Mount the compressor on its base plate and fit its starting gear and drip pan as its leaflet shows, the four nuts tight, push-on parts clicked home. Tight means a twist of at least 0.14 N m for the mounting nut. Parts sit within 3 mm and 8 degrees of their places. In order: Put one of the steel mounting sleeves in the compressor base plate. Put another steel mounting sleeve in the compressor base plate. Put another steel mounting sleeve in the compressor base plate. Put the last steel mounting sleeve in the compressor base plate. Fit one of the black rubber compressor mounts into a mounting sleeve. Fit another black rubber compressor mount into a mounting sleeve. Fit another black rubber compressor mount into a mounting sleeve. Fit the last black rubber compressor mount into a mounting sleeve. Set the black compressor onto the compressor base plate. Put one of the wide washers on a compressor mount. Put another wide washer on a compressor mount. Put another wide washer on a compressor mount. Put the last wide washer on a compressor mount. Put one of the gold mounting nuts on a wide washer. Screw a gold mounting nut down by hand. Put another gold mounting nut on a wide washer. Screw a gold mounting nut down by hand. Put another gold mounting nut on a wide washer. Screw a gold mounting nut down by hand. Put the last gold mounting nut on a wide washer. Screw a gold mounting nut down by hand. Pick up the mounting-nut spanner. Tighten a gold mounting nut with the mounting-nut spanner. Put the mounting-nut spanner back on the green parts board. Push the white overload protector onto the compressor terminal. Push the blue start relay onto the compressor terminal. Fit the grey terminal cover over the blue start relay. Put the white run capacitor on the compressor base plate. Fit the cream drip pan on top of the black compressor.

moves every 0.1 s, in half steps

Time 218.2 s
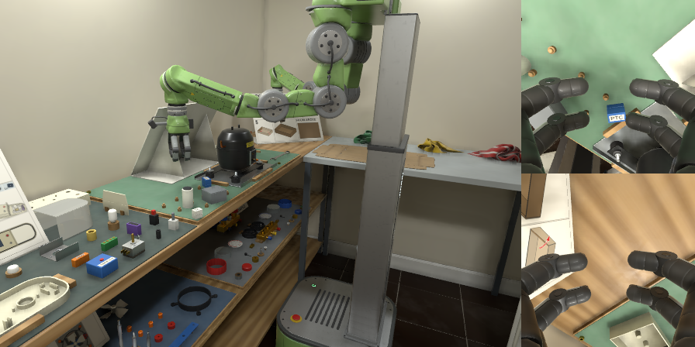C517 R522575728500600499543499410034t518475630i518525631m482525631r482475631e564529666 L436577534500600503465498594035t518526631i518475631m482474631r482525630e511531534

hold
hold
R499500498
hold
hold
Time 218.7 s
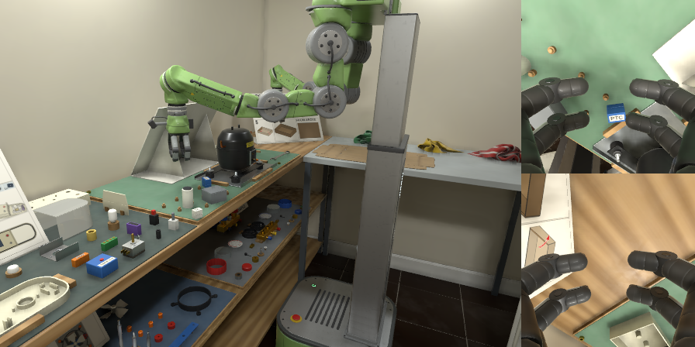C517 R522575728500600499543500410034t518475630i518525631m482525631r482475631e564529666 L436577534500600503465498594035t518526631i518475631m482474631r482525630e511531534

hold
B497497500
B487490500
B476482500
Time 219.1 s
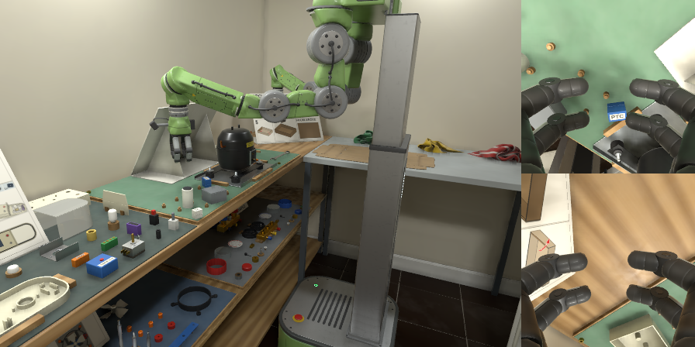C517 R524575728500600500543499410034t518475630i518525631m482525631r482475631e567529666 L438579535501600503465498594035t518526631i518475631m482474631r482525630e514531535

B472479500
B477483500
B488491501
B497498508
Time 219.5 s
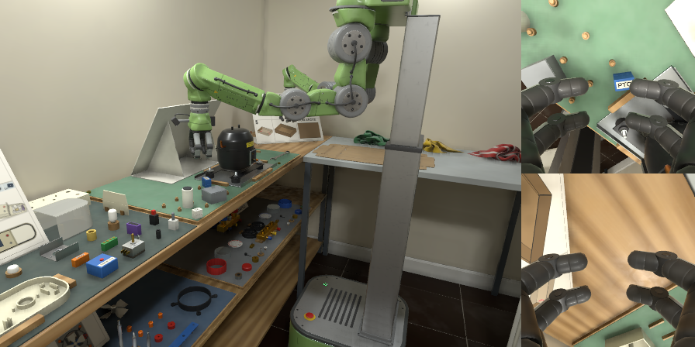C517 R538575731498600499543500410034t518475630i518525631m482525631r482475631e578529669 L452575538499600502465497594035t518526631i518475631m482474631r482525630e525531537

B501501521
B502501536
B501501549
B500500559
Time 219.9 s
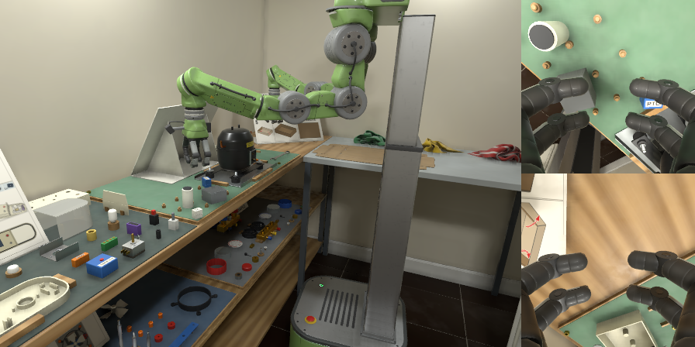C517 R516576722500600499553499415034t518475630i518525631m482525631r482475631e568529666 L453578519500600502454498589035t518526631i518475631m482474631r482525630e528531530

B499500568
B499499573
B499500575
B500500573
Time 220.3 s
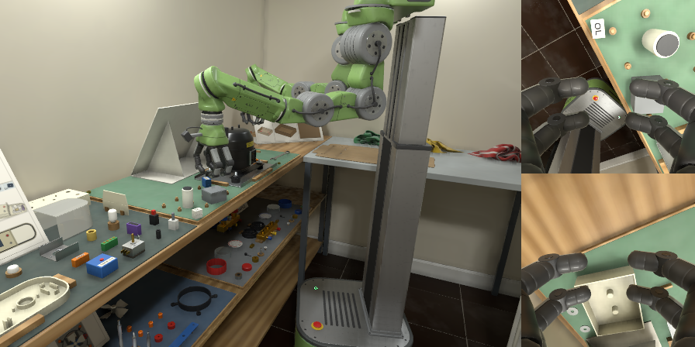C517 R488575700500600499570500429034t518475630i518525631m482525631r482475631e550529657 L470577489499600502436498577035t518526631i518475631m482474631r482525630e540531515

B501500568
B501500560
B500500549
B500500536
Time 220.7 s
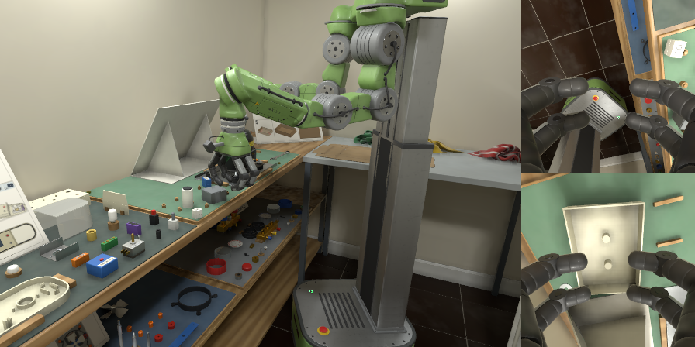C517 R468575679500600499581500441034t518475630i518525631m482525631r482475631e536529646 L485578468499600502425497566035t518526631i518475631m482474631r482525630e551531505

B500500521
hold
hold
hold
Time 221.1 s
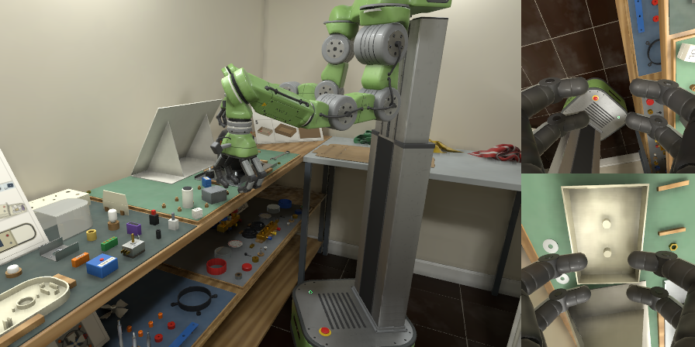C517 R466575676500600499582500443034t518475630i518525631m482525631r482475631e534529644 L488577466499600502423497564035t518526631i518475631m482474631r482525630e554531503

hold
hold
hold
R502506499e498508501 L502506499e497508499
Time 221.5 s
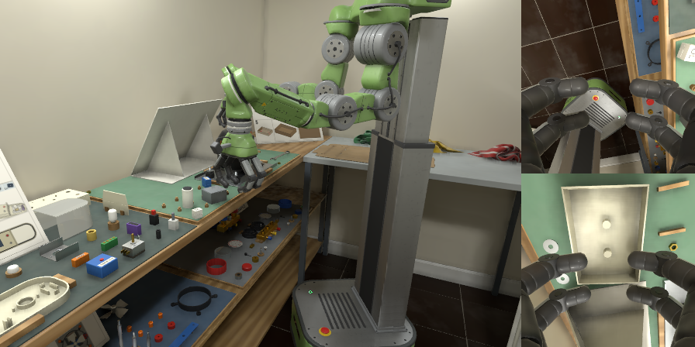C517 R466575677500600499582500443034t518475630i518525631m482525631r482475631e534529644 L488577466499600502423498564035t518526631i518475631m482474631r482525630e554531503

R502522499e498522501 L502522499e497522499
R502538499e498538501 L503538501e497538499
R502546499e498546501 L503548501e498546501
R502548499e498548501 L502550499e497548499
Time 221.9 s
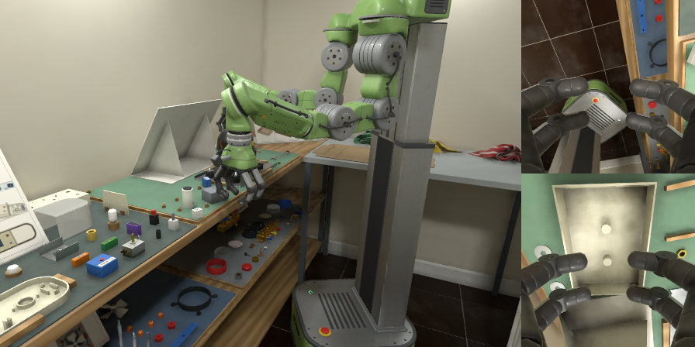C517 R466584676500600499582499443034t518475630i518525631m482525631r482475631e534537644 L488586466499600502423498564035t518526631i518475631m482474631r482525630e554538503

R502544499e498546501 L502544499e497546499
R503530501e496536502 L502530499e497536499
R503512501
hold
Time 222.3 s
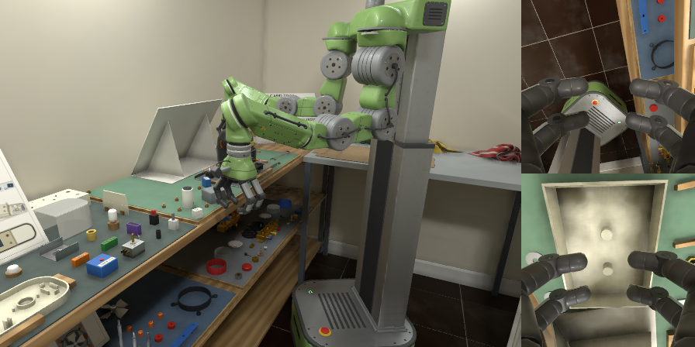C517 R466589677500600499582500443034t518475630i518525631m482525631r482475631e534544644 L488592466499600502423498564035t518526631i518475631m482474631r482525630e554545503

L503500501
hold
hold
Rt500497500i500503500m500503500r500497500
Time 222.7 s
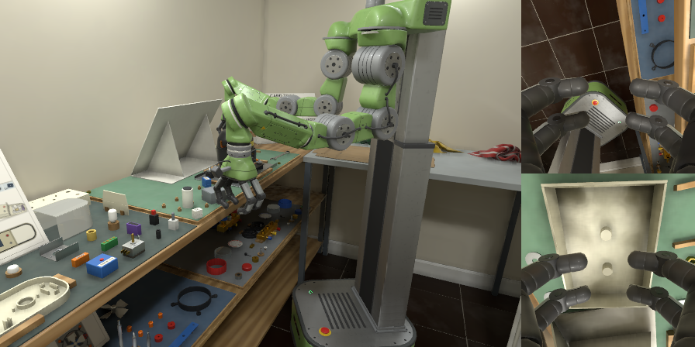C517 R466589677500600499582500443035t518475630i518525631m482525631r482475631e534544644 L488592466499600502423498564035t518526631i518475631m482474631r482525630e554545503

Rt500492502i500509502m500508502r500492502
R502498499t500489508i500514510m500513510r500486510 L502498499
Rt500485515i500516515m500516515r500484515
Rt501483513i500518512m500518512r500482512
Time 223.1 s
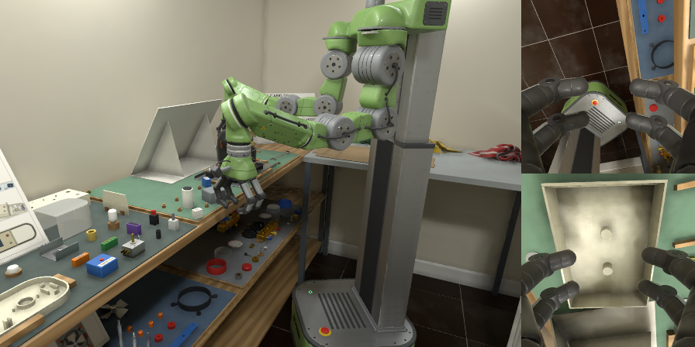C517 R466589676500600499582500443066t518460642i518542643m482541643r482458643e534544644 L488592466499600502423498564035t518526631i518475631m482474631r482525630e554545503

Rt501482508i500517507m500518507r500483507
Rt500482502i500517502m500517502r500483502
Rt500481500i500518500m500518500r500482500
Rt500481500i500518500m500518500r500482500
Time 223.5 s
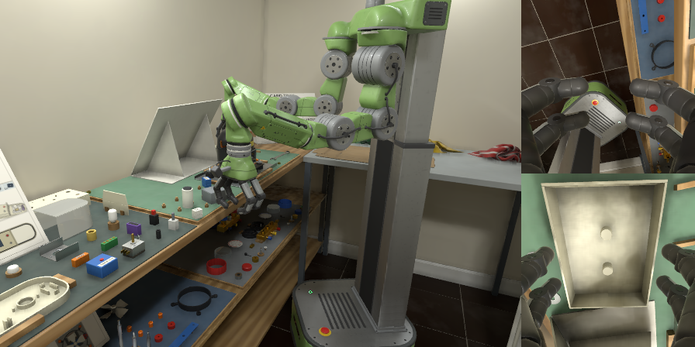C517 R466589676500600499582500443111t518436647i518563647m482563647r482437647e534544644 L488592466499600502423498564035t518526631i518475631m482474631r482525630e554545503

Rt500489501i500514500m500514500r500486500
Rt500494500i500507500
Rt500498499
Rt500498499
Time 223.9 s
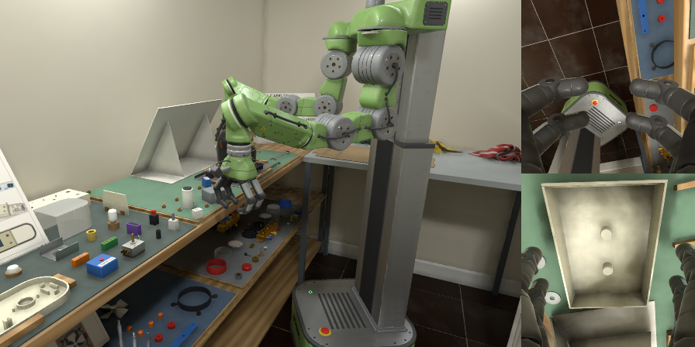C517 R466589677500600499582500443126t518427647i518574647m482574647r482426647e534544644 L488592466499600502423498564035t518526631i518475631m482474631r482525630e554545503

hold
hold
R502498499
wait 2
R502496499
hold
R500496500
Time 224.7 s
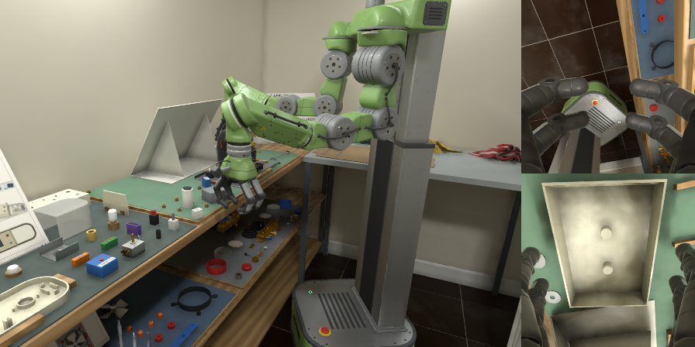C517 R466589676500600499582500443126t518426646i518574647m482574647r482426647e534544644 L488592466499600502423498564035t518526631i518475631m482474631r482525630e554545503

hold
hold
R502498499
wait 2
R502498499
R502496499
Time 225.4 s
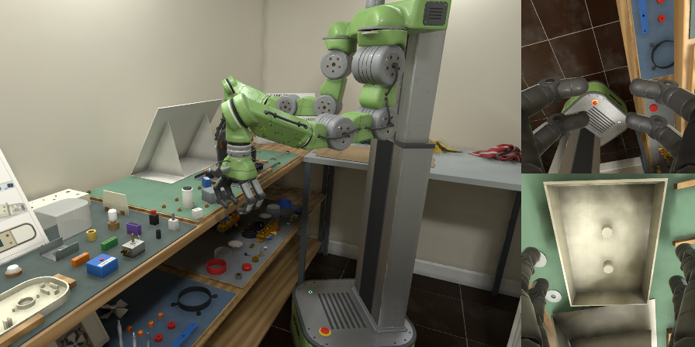C517 R466589676500600499582500443126t518426646i518574647m482574647r482426647e533543644 L488592466499600502423498564035t518526631i518475631m482474631r482525630e554545503

R502496499502498499500
hold
R502498499500500500500
hold
R502498499
